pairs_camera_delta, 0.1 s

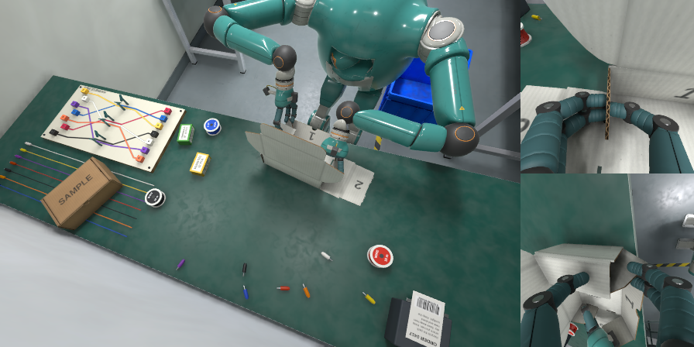R 89 -179 881, 7 70 71, 52 -63 58, 55, tips 0 -34 141, 12 36 145, -12 40 144. L 220 20 836, -25 91 33, -90 -34 26, 0, tips 0 8 128, 12 -7 129, -12 -7 132. Base. Camera 824, -12 -39 -91

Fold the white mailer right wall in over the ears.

R: position x=+2 y=+0 z=+5 rotation rx=+5.4 ry=-0.2 rz=-1.5 grip=+39 thumb thumb_x=+0 thumb_y=-24 thumb_z=+4 index index_x=+0 index_y=+22 index_z=+2 middle middle_x=+0 middle_y=+11 middle_z=+3 | L: position x=-1 y=+4 z=+6 rotation rx=+0.4 ry=+0.6 rz=+0.0 thumb thumb_x=+0 thumb_y=-15 thumb_z=-11 index index_x=+0 index_y=+13 index_z=-7 middle middle_x=+0 middle_y=+15 middle_z=-11 | base forward=+0 left=+0 turn_left=+0.0
